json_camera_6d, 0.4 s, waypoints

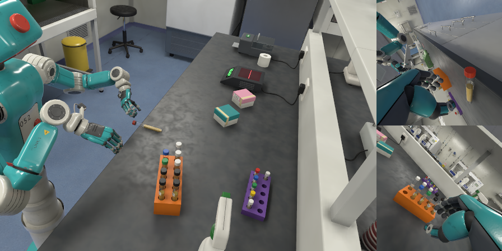R -200 52 709, 20 64 74, 97 -5 -22, 25, tips 10 13 82, 13 48 82, 3 48 83, -8 48 81, -18 50 72. L -201 -51 1030, 71 68 19, 33 -56 76, 33, tips 9 -9 82, 14 -52 83, 3 -52 82, -8 -53 80, -19 -54 72. Camera 684, 11 -78 -62
{"right": {"position": [-0.200, 0.052, 0.709], "rotation": [0.109, -0.764, 0.636, 0.974, -0.046, -0.222], "gripper": 0.025, "thumb": [0.010, 0.013, 0.082], "index": [0.013, 0.048, 0.082], "middle": [0.003, 0.048, 0.083], "ring": [-0.008, 0.048, 0.081], "little": [-0.018, 0.050, 0.072]}, "left": {"position": [-0.201, -0.051, 1.030], "rotation": [-0.626, 0.478, 0.617, 0.325, -0.559, 0.763], "gripper": 0.033, "thumb": [0.009, -0.009, 0.082], "index": [0.014, -0.052, 0.083], "middle": [0.003, -0.052, 0.082], "ring": [-0.008, -0.053, 0.080], "little": [-0.019, -0.054, 0.072]}}

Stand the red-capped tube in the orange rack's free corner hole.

{"right": {"position": [-0.200, 0.052, 0.709], "rotation": [0.109, -0.765, 0.635, 0.974, -0.046, -0.222], "gripper": 0.024, "thumb": [0.010, 0.013, 0.082], "index": [0.013, 0.048, 0.082], "middle": [0.002, 0.048, 0.084], "ring": [-0.008, 0.047, 0.081], "little": [-0.018, 0.050, 0.072]}, "left": {"position": [-0.205, -0.022, 1.056], "rotation": [-0.622, 0.463, 0.632, 0.351, -0.556, 0.753], "gripper": 0.033, "thumb": [0.009, -0.009, 0.082], "index": [0.014, -0.053, 0.083], "middle": [0.003, -0.052, 0.082], "ring": [-0.008, -0.053, 0.080], "little": [-0.019, -0.054, 0.072]}}
